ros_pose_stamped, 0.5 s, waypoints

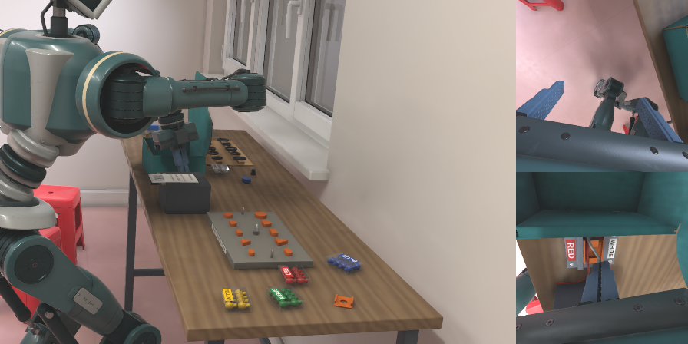R 385 -38 57, 16 -25 -95, 95 -21 22, 2. L 299 312 165, -1 0 -100, 32 -95 -1, 110. Base. Camera -837 -1456 584, 70 66 -27, 70 -71 9
right_pose: {position: {x: 0.3851, y: -0.0378, z: 0.0573}, orientation: {x: 0.778, y: 0.610, z: -0.013, w: 0.150}}
right_gripper: {position: 0.0019}
left_pose: {position: {x: 0.2987, y: 0.3117, z: 0.1645}, orientation: {x: -0.987, y: -0.161, z: 0.003, w: 0.002}}
left_gripper: {position: 0.1100}
base: {forward: 0.0000, left: 0.0000, turn_left: 0.000}

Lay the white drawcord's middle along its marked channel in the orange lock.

right_pose: {position: {x: 0.3748, y: -0.0741, z: 0.0423}, orientation: {x: 0.837, y: 0.544, z: 0.001, w: 0.064}}
right_gripper: {position: 0.0000}
left_pose: {position: {x: 0.2986, y: 0.3116, z: 0.1645}, orientation: {x: -0.987, y: -0.161, z: 0.003, w: 0.003}}
base: {forward: 0.0000, left: 0.0002, turn_left: 0.000}
